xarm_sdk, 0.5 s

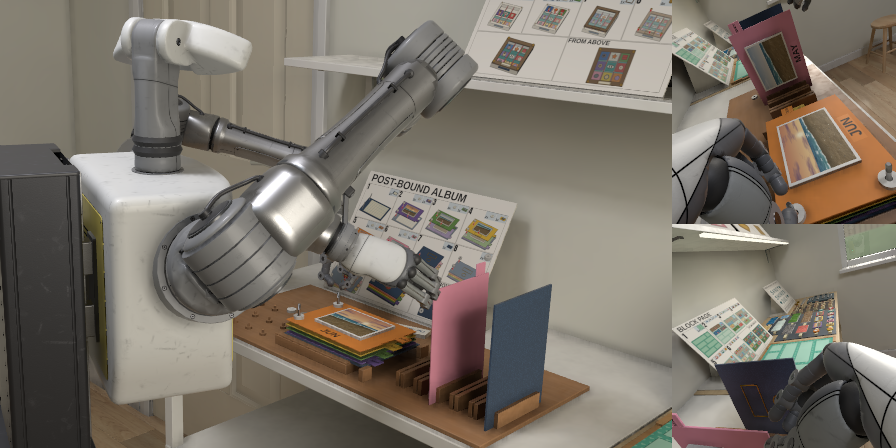R 496 30 225, 74 20 -64, 29 -95 5, 12, tips 16 36 135, 25 65 135, 7 65 135, -12 66 131. L 515 404 102, -19 -9 -98, -44 90 0, 6, tips 17 -35 122, 18 -67 124, 7 -48 74, -11 -45 65. Base. Camera -233 -1168 697, 41 87 -26, 91 -42 3
right.set_servo_cartesian([496.0, 30.5, 224.7, 175.9, -49.9, 20.2])
right.set_gripper_position(102)
right.move_thumb(16.1, 36.1, 134.7)
right.move_index(25.2, 64.7, 135.2)
right.move_middle(6.6, 64.7, 135.0)
right.move_ring(-11.7, 66.0, 130.9)
left.set_servo_cartesian([515.2, 403.8, 101.8, 179.8, -12.4, -153.8])
left.set_gripper_position(48)
left.move_thumb(17.2, -35.4, 122.4)
left.move_index(18.3, -67.1, 123.8)
left.move_middle(6.8, -47.7, 73.8)
left.move_ring(-11.0, -45.1, 65.1)
base.move(0.0, 0.0, 0.0)

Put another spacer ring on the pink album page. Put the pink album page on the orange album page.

right.set_servo_cartesian([495.4, 30.3, 225.0, 175.9, -49.9, 20.3])
right.set_gripper_position(99)
right.move_thumb(15.9, 36.2, 134.6)
right.move_middle(5.9, 64.8, 135.3)
left.set_servo_cartesian([501.8, 440.5, 98.1, 178.2, -8.9, -135.3])
left.set_gripper_position(88)
left.move_thumb(16.2, -31.6, 122.4)
left.move_index(17.8, -69.1, 123.8)
left.move_middle(6.8, -47.6, 76.7)
left.move_ring(-11.0, -43.9, 70.0)
base.move(-0.1, 0.0, 0.0)
